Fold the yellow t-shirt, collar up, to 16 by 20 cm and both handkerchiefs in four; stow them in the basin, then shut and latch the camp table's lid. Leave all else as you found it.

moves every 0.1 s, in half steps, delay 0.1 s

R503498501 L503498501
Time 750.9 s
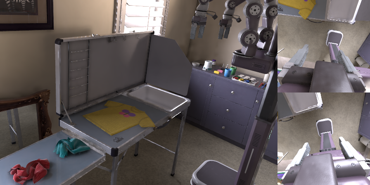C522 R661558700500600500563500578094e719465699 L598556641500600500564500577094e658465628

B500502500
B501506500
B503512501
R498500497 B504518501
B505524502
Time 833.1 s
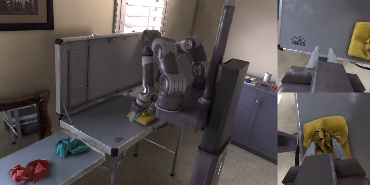C522 R532687629465579450420502560051e568577639 L512675576472594519558500582030e524552574

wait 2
R508484509503500501500
R516468520506500498500
R521456527507500495500
R520448525510498493497
R511448516516494491500
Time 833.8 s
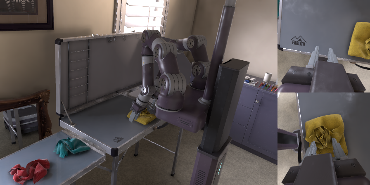C522 R536678634467582454420501560049e571567639 L513675576472594519558500582030e524552574

R499450506522490490500
R490454500525486487500
R486458500527484486496
R482460502527484486500
R480462502527486486500e473454465 Le502500499
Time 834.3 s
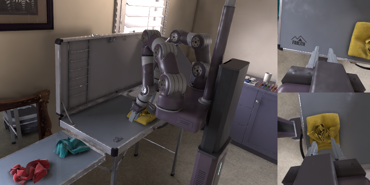C522 R533666636481594472413498550044e568552629 L512675576472594519558500582030e524552574

R477466501526484489500
R476472500525482490494
R473476497519478492500
R469476494515472494497
R467480491511470495500
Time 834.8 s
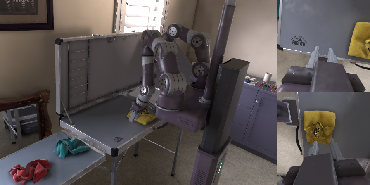C522 R526659636493599490405497532035e562544621 L512675576472594519558500582030e524552573

R465482488511470495497
R461484486511468495500
R460486484511468495500
R464490486509476499500
R474494487506482498500
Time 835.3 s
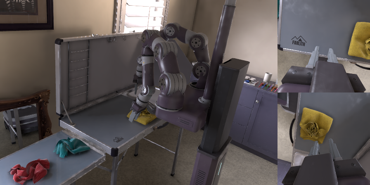C522 R516655632499600499400499505032e556545615 L512675576472594519558500582030e524552573

R487496492504490499500
hold
R502498499
hold
hold
hold
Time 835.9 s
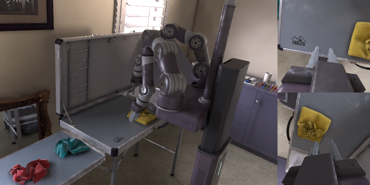C522 R514655632500600501400500500032e555545614 L512675576472594519558500582030e524552573

hold
R502498499
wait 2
B498498504
B490492517
B481484534
B473476549
B467471559
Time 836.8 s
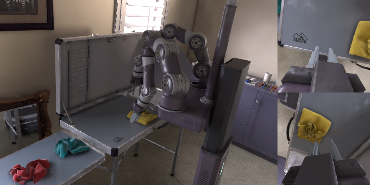C522 R515655626500600501400500493032e559544611 L517675571471594517552500585030e532552568

B464469563
B466470561
B471474553
B479481539
B488490522
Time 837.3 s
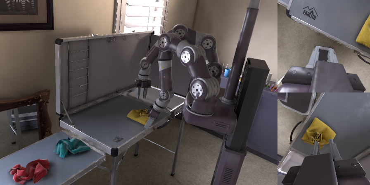C522 R523655613499600501404499472032e567545607 L537675559468594511532500595030e549552559

hold
hold
hold
hold
hold
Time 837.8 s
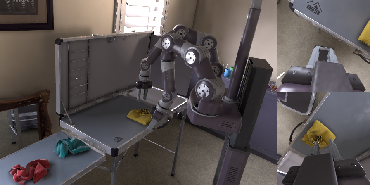C522 R522655611500600501405500470032e567545606 L538675557468594510530500595030e550552559

R496500505500494500500 L501498519502504499500
R482506510500488500500 L492498537503510498500
R470514513500482500500 L485500556505516497500
R466520514500476500500 L484500569506520498500
R467524515500474500500 L487498572506520498500
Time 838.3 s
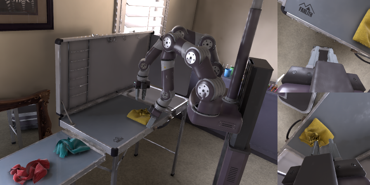C522 R518657613500600500409500460032e563550608 L536676567471594515538497592030e552552560

R470528516498474501500 L488498571507520495500
R472532512499474503500 L489500568507522495500
R475534510501474502500 L490502563508520497500
R477538509501474502500 L490504563508516497500
R478540508501472502500 L491508562507510495500
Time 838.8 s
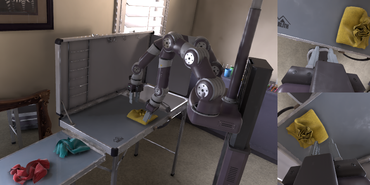C522 R510666617500600500422500438032e556560611 L533676586477594525555491583030e552553564

R482548505500470500500 L492516559508504494500
R485552503498470501500 L494524555509502496500
R488546501499476503500 L496526544508500497500
R493536500501482502500 L497520531505500497500
R497518499501490502500 L500510514
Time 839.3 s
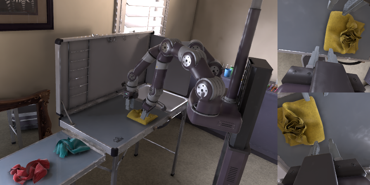C522 R505679619500600500440500420032e551572612 L531682601482593531557484581030e551561568

L502502503
R503498498 L503498498
hold
hold
hold
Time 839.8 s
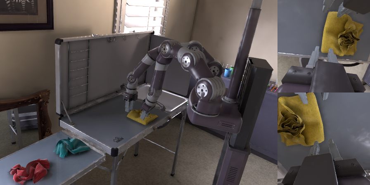C522 R505681619500600500442500419032e551573612 L531683602483593532557483580030e551562569

R502506499 L502506499
R503514501 L503514501
R504522502 L507522503
R502526503 L506526505
R502530503 L507528503
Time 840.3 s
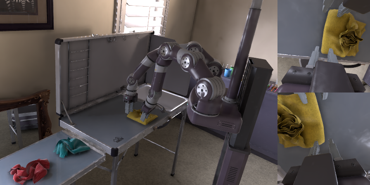C522 R505686619500600500442500419032e550577613 L532688603483593532557483580030e551566570

R504528502 L505528504
R504524502 L506524501
R504516502 L506516501
R504508499 L503506501
hold
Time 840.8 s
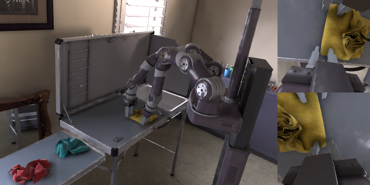C522 R505692620500600500442500419032e550582613 L533693604483593532557483580030e551572572

hold
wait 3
L502500499
R502502499 L502502499
R502504499 L500502500
R502506499 L500502500
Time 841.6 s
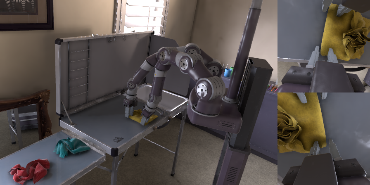C522 R505692620500600500442500419032e550582613 L533694604483593532557483580030e551572572

R501506497 L500504500
R501504497 L500504500
R502504499 L500502500
L500502500
hold
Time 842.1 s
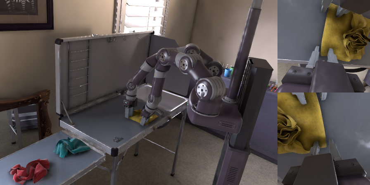C522 R505693620500600500442500419032e549583613 L532695604483593532557483580030e551573572

L502502499
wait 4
R502504499 L502502499
L500504500
R502506499
L502504499
hold
R502506499498498501483 L500506500500500500486
hold
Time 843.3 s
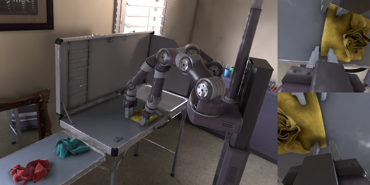C522 R505693620500600500442500419032e549584613 L532695605483593532557483580025e551574572

R502506499500500500500 L501506497498500501497
hold
R503506498500500500492 L501506497500500500493
R503506498498500501492 L501506497500500500493
hold
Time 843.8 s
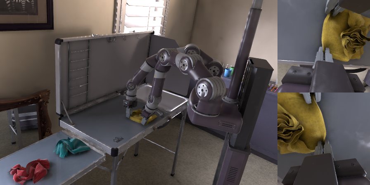C522 R505693620500600500442500418009e549584613 L532695605483593533557482580008e550574572

R503508498
hold
R503506498
hold
L502506499
hold
R503508498 L501506497
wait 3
R503506498 L501508497
hold
R503508498 L501506497
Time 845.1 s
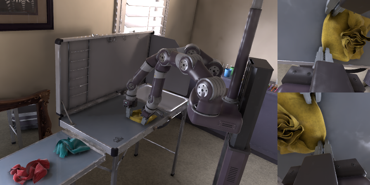C522 R505693620500600500442500418008e549584613 L532695605483593533557482580008e550574572

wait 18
L501508497
hold
hold
L501506497
hold
hold
hold
hold
R503506498 L501508497
hold
R503508498
L501506497
hold
hold
hold
L502508499
hold
L501506497
hold
hold
R504494499 L503492501494500499500
R506478501 L504476502492500498500
R507458503499500498500 L505458504489502498500
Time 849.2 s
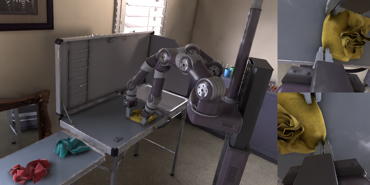C522 R506692621500600500442500418007e550581614 L532694605483594531557484581007e552571572

R508442504501500497495 L506444505486504497495
R509436506499504498500 L506438505488506496500
R510436508498508497500 L505436504491508497500
R510438510497510495500 L501436502492510498500
R509438513497510495500 L500438500492510498500
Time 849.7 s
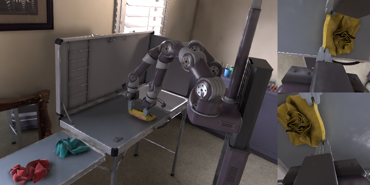C522 R508677622502600498439500421005e553568615 L533679606486597522561491579004e555557570

R506436513497510495500 L499436503493510500500
R507438510499512496500 L500438500493512500500
R506440505498516497500 L499440498493516500500
R503442501498522497500 L497442495494520499500
R501444497497528499500 L489444488494526502500
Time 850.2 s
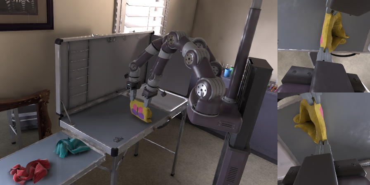C522 R509661625504600495430499429005e558557616 L533662607488598517570496571004e558546565

R501446494498530501500 L481446479495530503500
R502446492499532503500 L475448471496532505500
R502448489498534501500 L469448466496532505500
R501454487498532501500 L465454463495532506500
R501460487498532501500 L465460463493534505500
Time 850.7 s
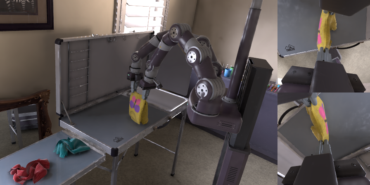C522 R509647624501600493412497452004e563547615 L526648601489598517588501548004e558536555

R501468487498534504500 L467468467493534505500
R500474486498534504500 L468474471493532505500
R499476484499532506500 L468476471495532506500
R499476481499532506500 L469476473496532505500
R500478478498532504500 L466478472495532503500
